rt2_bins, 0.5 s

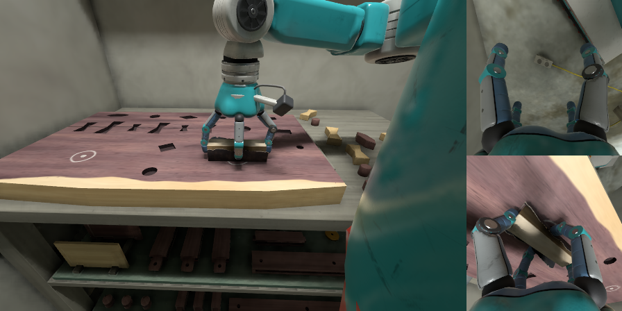R 329 -340 864, 3 -4 -100, 80 60 0, 106, tips 0 -56 122, 22 0 122, 0 63 123, -23 0 123. L 45 375 378, 0 0 -100, 0 -100 0, 126, tips 0 73 123, 73 0 123, 0 -73 123, -73 0 123. Base. Head -52 30. Camera 132 -70 1040, 53 -68 -50, -79 -61 0

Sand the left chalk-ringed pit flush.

0 146 142 128 128 128 128 70 128 128 128 128 128 128 128 128 128 128 128 128 128 128 128 128 128 128 0 128 128 128 128 128 128 128 128 128 128 128 128 128 128 128 128 128
